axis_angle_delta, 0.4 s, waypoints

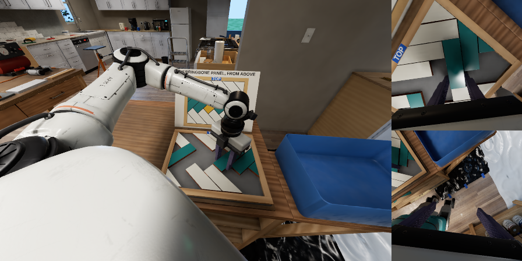R 300 -223 308, 0 0 -100, 0 -100 0, 128. L 424 206 46, 0 0 -100, -9 -100 0, 47. Base. Head 46 42. Camera 128 60 493, 52 53 -67, 72 -70 0

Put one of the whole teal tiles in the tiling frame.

right position: 0.0 0.0 0.0
left position: 0.0 0.0 -0.7; rotation: -0.12 -0.99 0.00 0.2; gripper: 3.8
base: 0.0 0.0 0.0
